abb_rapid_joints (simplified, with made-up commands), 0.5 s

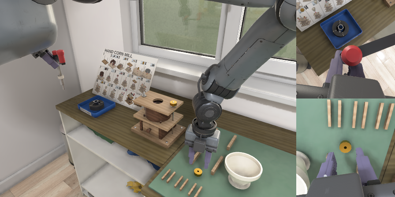R joints 44 85 -100 111 -37 -21 -67, 221 -453 852, 0 1 -100, 12 99 1, 38. L joints 77 71 -98 115 -42 3 64, 453 239 1044, 23 -52 -82, -91 -42 0, 15. Torso joints 640. Base. Camera -299 -462 1366, 83 28 -49, 30 -95 -3
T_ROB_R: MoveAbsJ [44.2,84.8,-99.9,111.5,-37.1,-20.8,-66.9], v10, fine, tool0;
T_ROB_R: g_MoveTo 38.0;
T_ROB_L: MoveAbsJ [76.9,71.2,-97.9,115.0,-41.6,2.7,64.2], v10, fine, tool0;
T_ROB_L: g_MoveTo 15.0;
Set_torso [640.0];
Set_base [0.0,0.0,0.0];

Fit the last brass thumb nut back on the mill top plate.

T_ROB_R: MoveAbsJ [42.3,81.7,-100.7,107.6,-34.0,-20.5,-67.8], v50, fine, tool0;
T_ROB_L: MoveAbsJ [76.9,71.4,-97.8,115.0,-41.6,2.9,64.2], v10, fine, tool0;
T_ROB_L: g_MoveTo 0.0;
